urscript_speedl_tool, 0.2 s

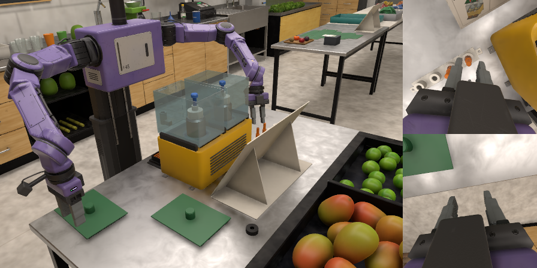R -370 572 681, 0 100 0, 77 -1 -63, 54. L 227 610 1321, 5 95 -30, -98 0 -18, 30. Base. Camera 718, -2 45 89, 100 4 0

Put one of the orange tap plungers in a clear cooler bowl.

speedl(in_tool([0.000, 0.000, 0.000, 0.00, 0.00, 0.00]), a=5) # right
rq_move(109) # right
speedl(in_tool([-0.026, -0.004, 0.084, 0.00, 0.00, 0.00]), a=5) # left
rq_move(173) # left
set_base([0.000, 0.000, 0.00])
